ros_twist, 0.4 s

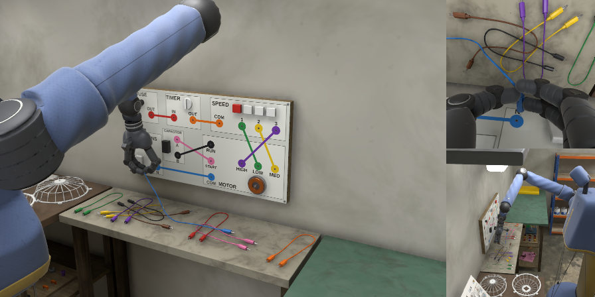R 787 86 965, 21 0 -98, -7 100 -2, 0, tips 0 -12 159, 15 2 160, -15 14 161. Base. Camera -398 -933 1526, 83 48 -29, 50 -87 -1

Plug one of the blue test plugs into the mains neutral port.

twist: {linear: {x: 0.003, y: 0.001, z: -0.001}, angular: {x: 0.00, y: 0.00, z: 0.00}}
gripper: {position: 0.000}
thumb: {thumb_x: 0.000, thumb_y: -0.022, thumb_z: 0.020}
index: {index_x: 0.000, index_y: 0.019, index_z: 0.014}
middle: {middle_x: 0.000, middle_y: 0.020, middle_z: 0.012}
cmd_vel: {linear: {x: 0.000, y: 0.000}, angular: {z: 0.000}}
